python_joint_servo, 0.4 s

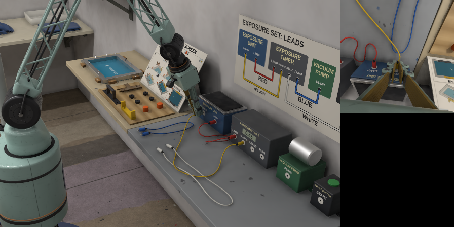R joints 16 24 124 32 12 -46, 728 -162 62, 38 0 -93, 0 100 0, 10. Torso joints 30. Base. Camera -151 -1519 886, 43 78 -46, 88 -48 0
arm.servo_j([0.279, 0.424, 2.167, 0.550, 0.205, -0.798])
arm.gripper.move(0.010)
torso.move(0.030)
base.move(0.000, 0.000, 0.000)

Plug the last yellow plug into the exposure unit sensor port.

arm.servo_j([0.276, 0.426, 2.164, 0.550, 0.200, -0.793])
arm.gripper.move(0.000)
